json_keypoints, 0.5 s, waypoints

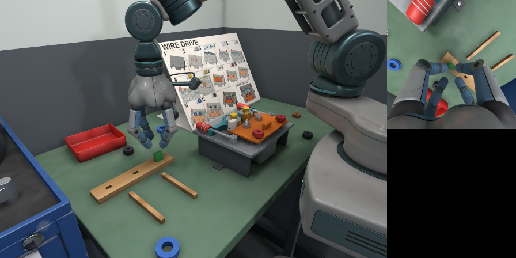R 506 160 80, 0 0 -100, 14 99 0, 31, tips 0 -25 157, 25 0 158, 0 25 158, -25 0 157. Base. Camera 133 524 364, 52 -72 -45, -82 -58 -1
{"arm": {"points": [506.2, 160.2, 200.5, 502.9, 135.2, 80.4, 510.0, 185.5, 80.5], "thumb": [0.0, -24.9, 157.3], "index": [24.7, 0.0, 157.6], "middle": [0.0, 24.9, 157.8], "ring": [-25.0, 0.0, 157.2]}, "base": [0.0, 0.0, 0.000]}

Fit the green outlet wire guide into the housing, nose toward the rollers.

{"arm": {"points": [507.0, 161.0, 166.6, 503.8, 136.9, 46.6, 510.7, 185.4, 46.7], "thumb": [0.0, -22.9, 157.3], "index": [22.4, 0.0, 157.7], "middle": [0.0, 21.9, 157.7], "ring": [-23.0, 0.0, 157.2]}, "base": [0.6, 0.0, 0.000]}
